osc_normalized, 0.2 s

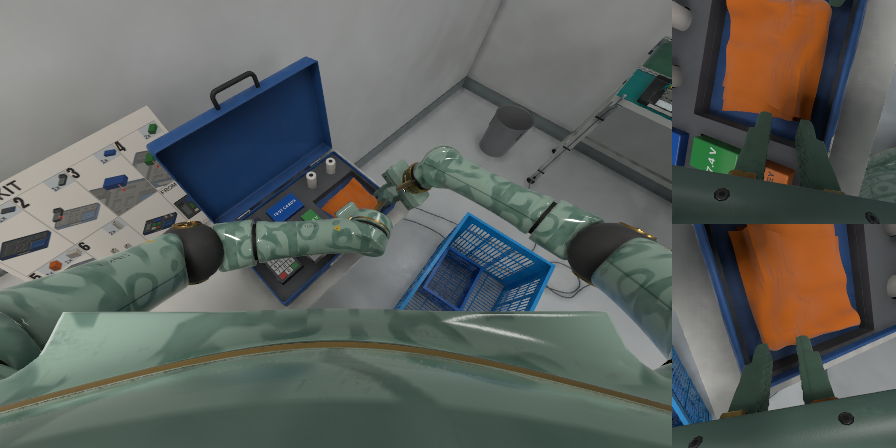R 489 -128 60, 21 43 -88, 64 62 46, 23. L 408 -41 60, 53 8 -84, -64 -61 -46, 23. Base. Head 0 63. Camera 96 -1 670, 45 0 -89, 0 -100 0

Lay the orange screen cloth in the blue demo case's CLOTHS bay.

[-0.028, -0.060, 0.107, 0.000, 0.000, 0.000, 0.58, -0.069, -0.014, 0.102, 0.000, 0.000, 0.000, 0.56, 0.000, 0.000, 0.000, 0.000, 0.000]
